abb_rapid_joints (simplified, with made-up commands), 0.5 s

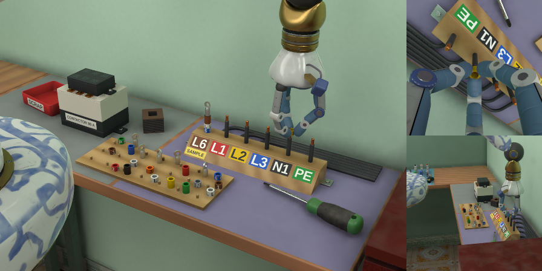R joints 20 54 7 79 -7 48 -123, 594 -154 805, 0 0 -100, -37 93 0, 7, tips 0 -11 146, 11 6 146, -10 6 146. Torso joints 519. Base. Camera -151 -544 1243, 69 54 -48, 62 -78 1
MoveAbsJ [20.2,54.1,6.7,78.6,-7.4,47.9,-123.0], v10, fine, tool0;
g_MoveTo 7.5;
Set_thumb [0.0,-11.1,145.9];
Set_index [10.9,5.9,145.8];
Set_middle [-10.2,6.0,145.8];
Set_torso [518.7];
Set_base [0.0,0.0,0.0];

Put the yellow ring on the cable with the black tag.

MoveAbsJ [19.2,57.8,5.2,78.3,-6.4,44.4,-123.9], v80, fine, tool0;
g_MoveTo 0.0;
Set_thumb [0.0,-1.2,140.8];
Set_index [-1.5,-1.4,138.5];
Set_middle [2.7,-1.4,137.9];
Set_base [-0.1,0.0,0.0];
